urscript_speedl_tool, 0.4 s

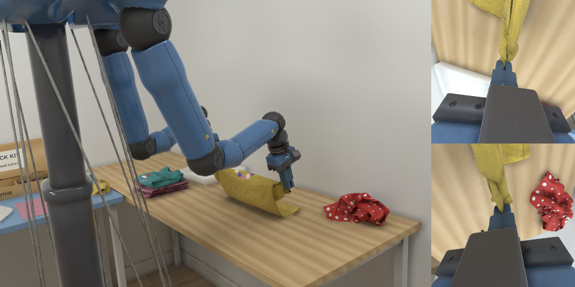R 213 422 1284, 21 97 15, 78 -26 56, 4. L -38 422 1633, 21 96 15, -78 26 -56, 3. Base. Camera 1368, -1 20 98, 100 7 0

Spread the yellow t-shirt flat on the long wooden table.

speedl(in_tool([0.000, 0.129, -0.100, -0.29, -0.01, 0.02]), a=5) # right
rq_move(251) # right
speedl(in_tool([0.000, -0.132, -0.097, 0.30, -0.01, -0.02]), a=5) # left
rq_move(255) # left
set_base([0.000, 0.000, 0.000])
